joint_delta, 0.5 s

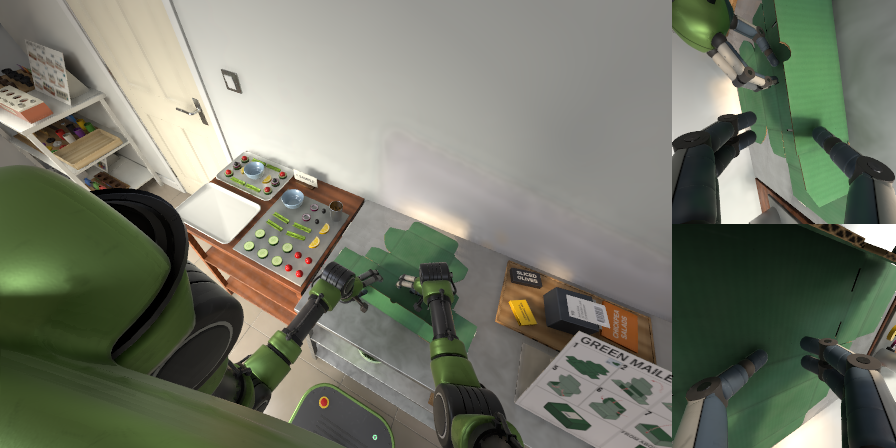R joints -22 18 62 -15 -74 -63, 573 11 892, 18 49 -85, -10 87 48, 36, tips 0 -27 145, 12 26 146, -12 26 146. L joints -6 -12 101 5 -78 -24, 493 124 947, 69 -39 -61, -54 30 -79, 61, tips 0 40 146, 12 -38 146, -12 -38 146. Torso joints 816. Base. Head 29 53. Camera 95 36 1814, 52 29 -80, 49 -87 0

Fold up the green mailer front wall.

R501502471513515500519t500481503i500500500m500500500 L662450517590497117499t500500500i500500500m500500500 T499 B500500500
